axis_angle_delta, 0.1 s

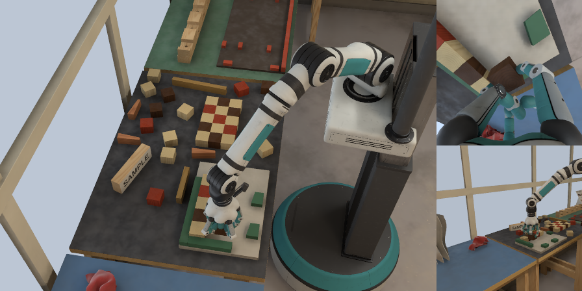R 430 529 101, 0 0 -100, -7 100 0, 39, tips 0 28 100, 31 -9 150, 16 22 109, -16 22 109, -31 -9 151. Base. Camera 220 1347 1467, 17 -63 -76, -97 -25 -1

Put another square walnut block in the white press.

position: 0.0 0.1 -0.9; rotation: -0.09 0.10 0.99 0.5; gripper: 3.9; thumb: 0.0 0.0 0.0; index: -0.8 0.1 -0.2; middle: 0.0 0.0 0.0; ring: 0.0 0.0 0.0; little: 0.9 0.1 -0.2
base: 0.0 0.0 0.0
